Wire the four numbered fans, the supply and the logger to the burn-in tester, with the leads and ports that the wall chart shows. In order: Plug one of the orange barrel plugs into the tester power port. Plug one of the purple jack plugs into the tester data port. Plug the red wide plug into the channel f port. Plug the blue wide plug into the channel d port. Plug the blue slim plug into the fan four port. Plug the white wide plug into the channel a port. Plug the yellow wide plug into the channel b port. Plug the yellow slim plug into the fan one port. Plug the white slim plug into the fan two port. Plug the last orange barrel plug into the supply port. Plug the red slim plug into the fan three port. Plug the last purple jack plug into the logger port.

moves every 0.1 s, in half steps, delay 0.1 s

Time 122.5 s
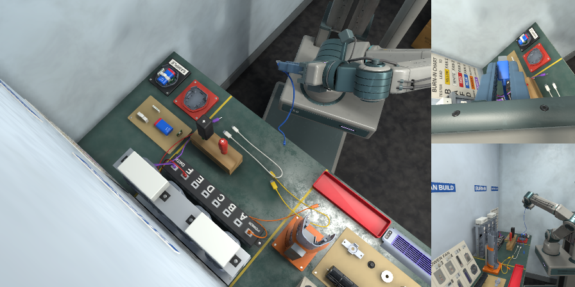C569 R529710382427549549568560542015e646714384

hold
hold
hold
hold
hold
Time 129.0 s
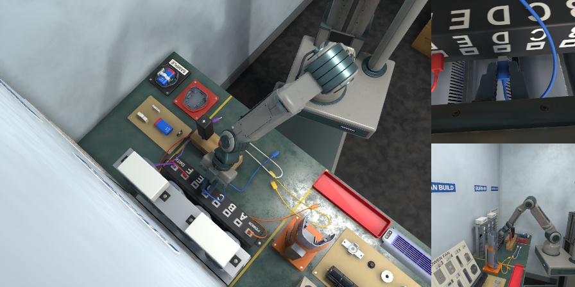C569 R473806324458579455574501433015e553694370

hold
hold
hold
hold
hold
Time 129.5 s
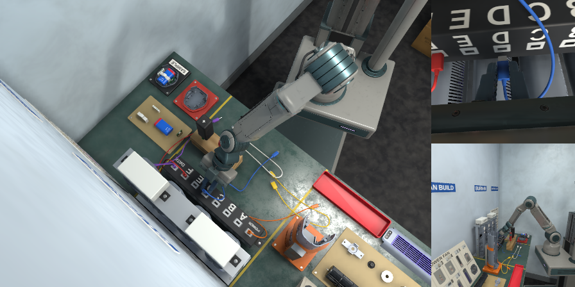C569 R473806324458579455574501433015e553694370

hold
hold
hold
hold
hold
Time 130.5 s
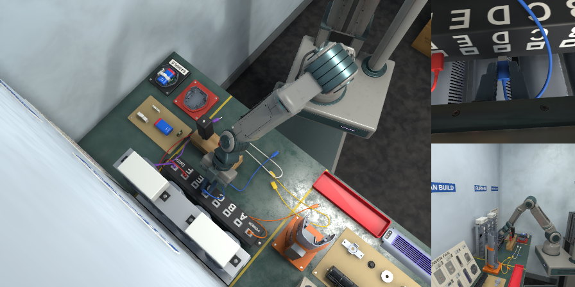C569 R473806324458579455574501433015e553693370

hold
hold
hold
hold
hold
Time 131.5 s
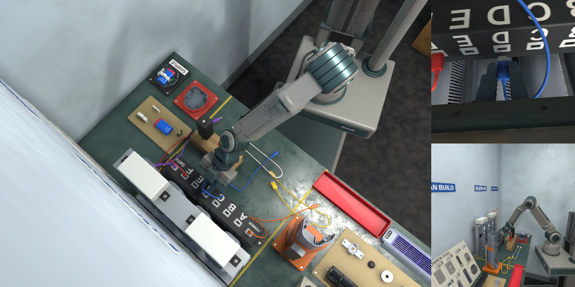C569 R473806324458579455574501433015e553693370

hold
hold
hold
hold
hold
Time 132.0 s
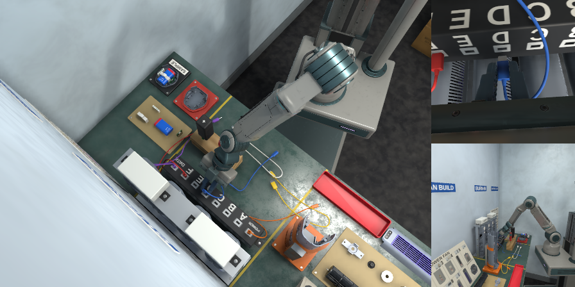C569 R473806324458579455574501433015e553693370

hold
hold
hold
hold
hold
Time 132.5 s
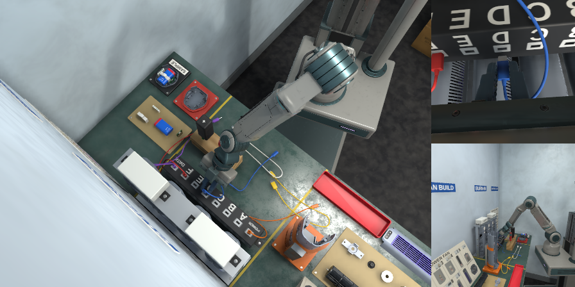C569 R473806324458579455574501433015e553693370

hold
hold
hold
hold
R502508501497500500500
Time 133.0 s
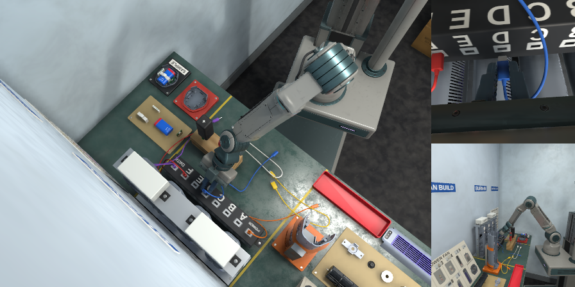C569 R473806324458579455574501433015e553693370

R502514501
R500516500497500500500
R500514500
R500514500
R500516500
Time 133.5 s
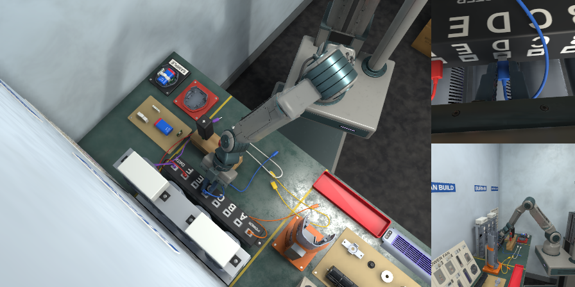C569 R473810324458578453574500433015e553696366

hold
hold
hold
hold
hold
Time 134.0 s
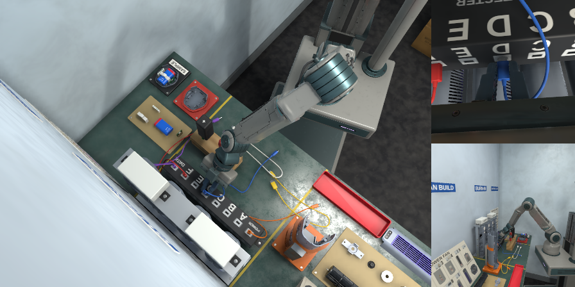C569 R473810324458577453574500433015e553697365

hold
hold
R500512500
R500518500
R501524498
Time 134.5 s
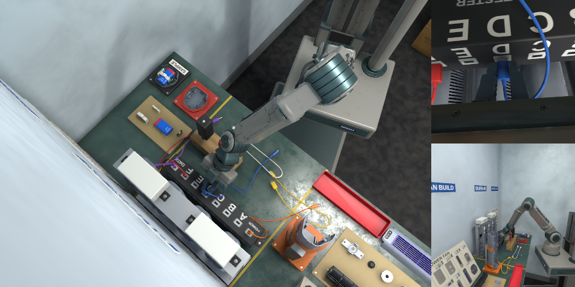C569 R473811324457577453574500433015e553697365

R501526498
hold
hold
R502506501
R502498501
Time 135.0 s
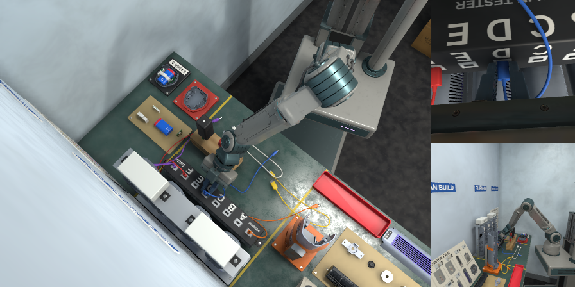C569 R473812324457577453574500433015e554698364

R502494501
hold
hold
R502496501500500500517
hold
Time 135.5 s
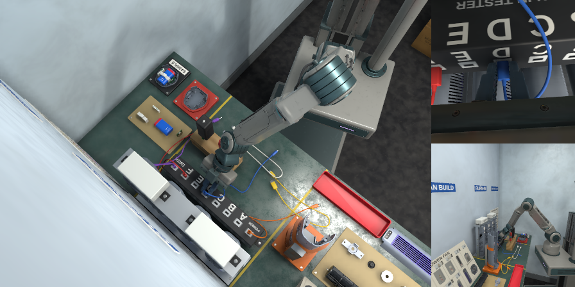C569 R473812324458578454574500433030e553698365

hold
hold
R502496501
R510482510
R522464521498500499500
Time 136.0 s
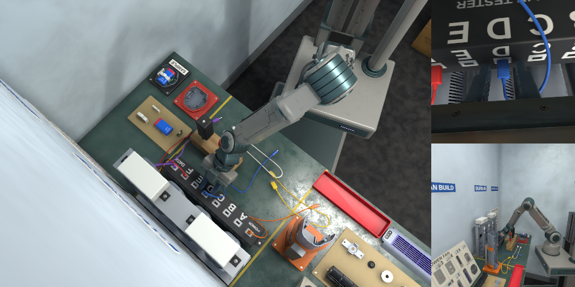C569 R475809325458578454574500433032e554696366

R538450529500498497500
R552448530500498493500
R575478505501494481500
R594514478502490470500
R600540470504488463500
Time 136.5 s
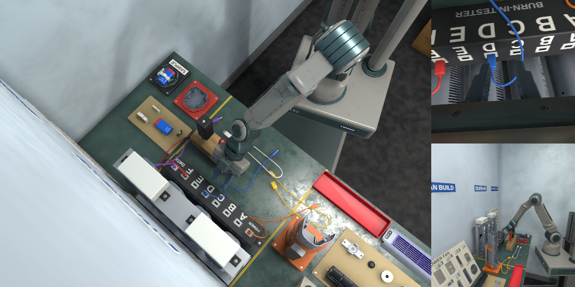C569 R490803327469582452576491436032e558686380

R594546481508490461500
R586544497511490461500
R574540506515492462500
R564534516519494462500
R556530528523496465500
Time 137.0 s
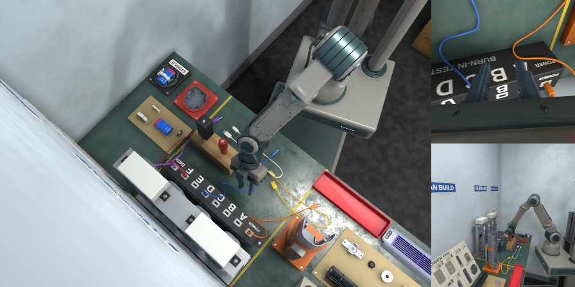C569 R510813326501592460575473439032e558689375

R548526536526496467500
R540522541529496469500
R533518543531498473500
R529516545535498476500
R526512550535498478500
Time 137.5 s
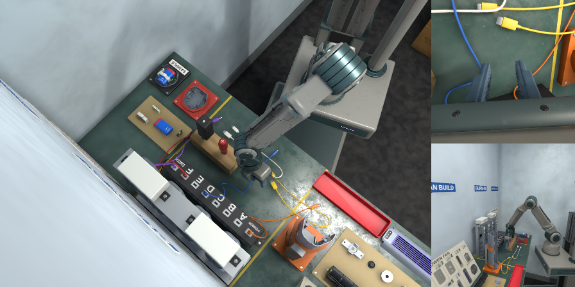C569 R520818336525595483569470434032e558694367

R521510549537498479500
R521508549537498482500
R517504549539498483500
R517502549538498485500
R515500548538498485500e506534460
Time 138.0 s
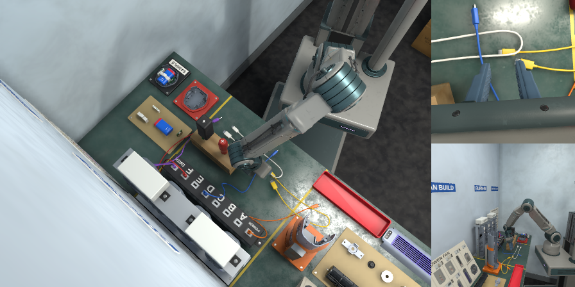C569 R526820350541590517566484427032e558701359

R515498548539498486500
R515498545538498488500
R518514544534500490500
R521532542527500493500
R521544532518500496500
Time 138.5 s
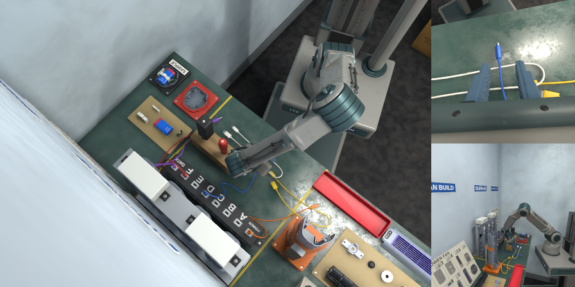C569 R529822360548578540565498424032e559710350

R516542519
R509526509
hold
hold
hold
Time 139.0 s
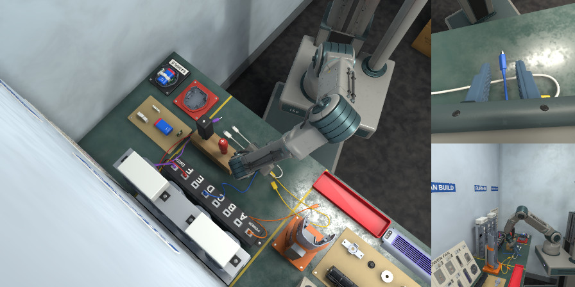C569 R532828363549576542565500424032e558714347

R505512506501496498491
R511522513502494497488
R514528512
R509524509500498500500
R505522506500498500500
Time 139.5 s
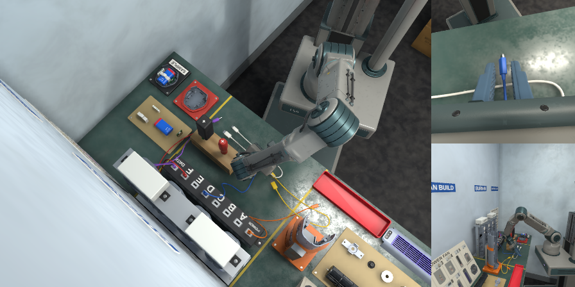C569 R534833365548575545568500426020e557717345

R505518503e501516488
R502512501
hold
hold
R500500500500500500480
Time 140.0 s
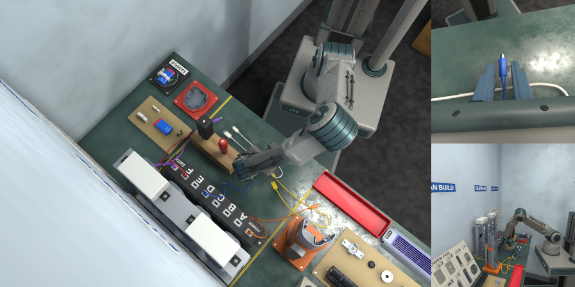C569 R534835365548575545568500427020e557719344

hold
hold
hold
hold
hold
R500500500500500500517
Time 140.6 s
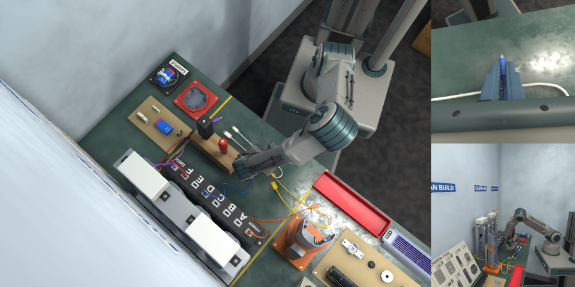C569 R534835365548575545568500427007e558719344

hold
hold
hold
R497490498500500500508
R495470494
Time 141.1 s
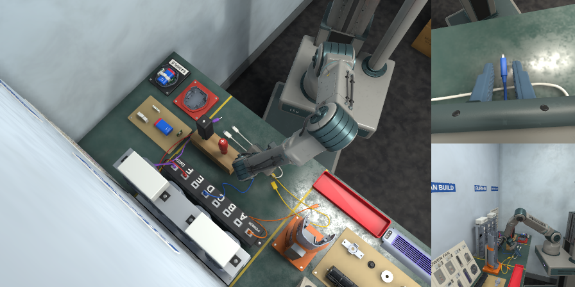C569 R534835365548575545568500427032e558718344

R491446491
R491428491
R480420483495500504500
R464420467490498507500
R446428449482496514500e516458536
